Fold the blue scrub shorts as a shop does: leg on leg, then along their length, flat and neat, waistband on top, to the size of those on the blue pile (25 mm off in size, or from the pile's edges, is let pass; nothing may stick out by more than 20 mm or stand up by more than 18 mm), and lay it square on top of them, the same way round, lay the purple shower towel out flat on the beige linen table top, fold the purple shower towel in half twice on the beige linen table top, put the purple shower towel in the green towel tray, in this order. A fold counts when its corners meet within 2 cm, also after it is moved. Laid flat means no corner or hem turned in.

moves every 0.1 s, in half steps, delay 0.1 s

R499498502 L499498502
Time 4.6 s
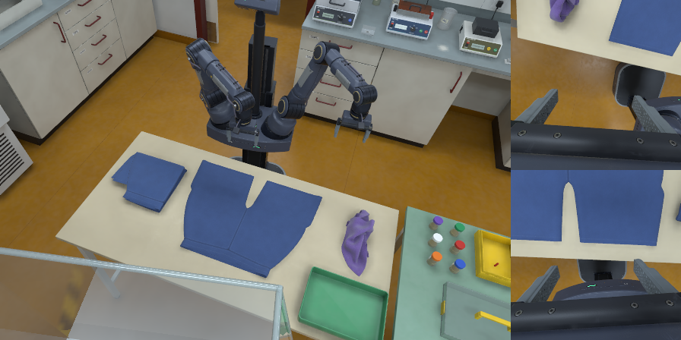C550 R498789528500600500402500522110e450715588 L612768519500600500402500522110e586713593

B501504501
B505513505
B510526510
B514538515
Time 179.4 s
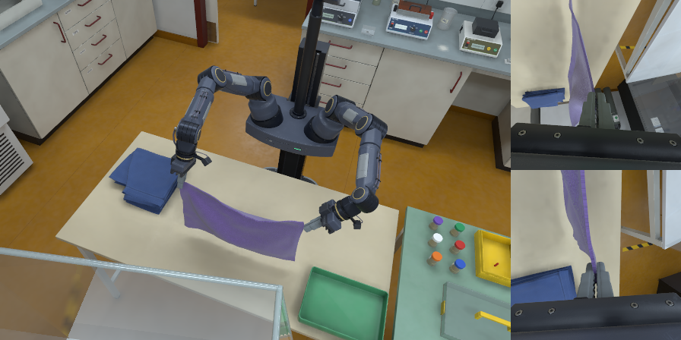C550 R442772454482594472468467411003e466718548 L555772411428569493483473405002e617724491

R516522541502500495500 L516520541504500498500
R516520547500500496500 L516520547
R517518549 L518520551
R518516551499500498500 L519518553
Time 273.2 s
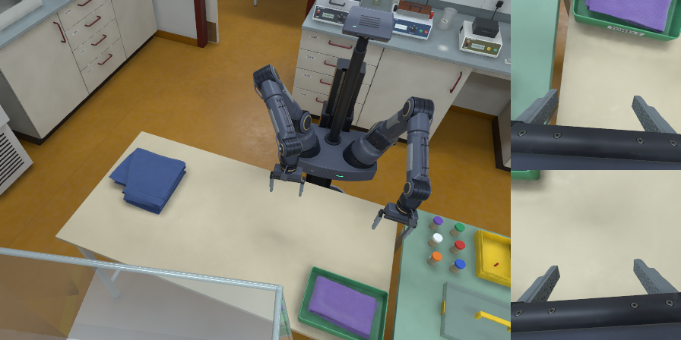C550 R545802470502598481403506521110e521719553 L643802426485597483404490527110e662716508

hold
hold
hold
hold
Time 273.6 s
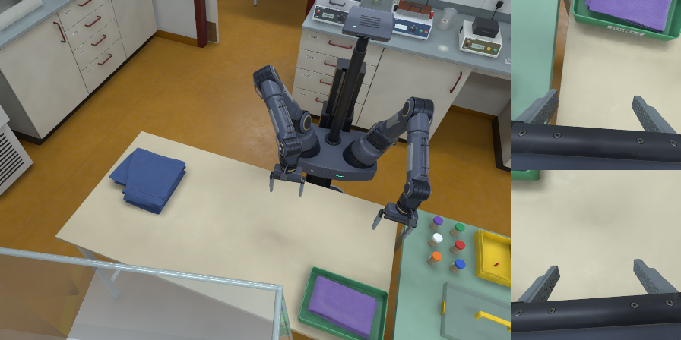C550 R545802470502598481403506521110e521719553 L643802425485597483404490527110e662716508

hold
hold
hold
hold
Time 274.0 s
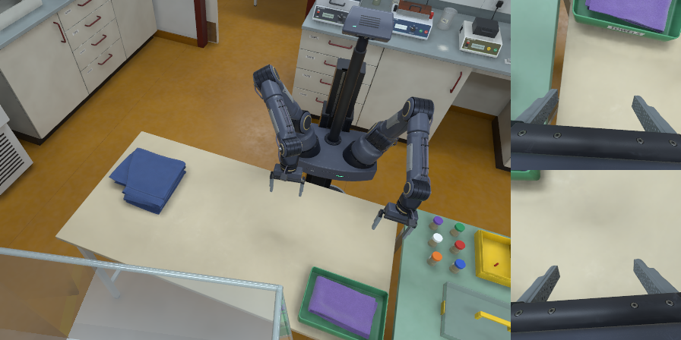C550 R545802470502598481403506521110e521719553 L643802425485597483404490527110e662716508

done
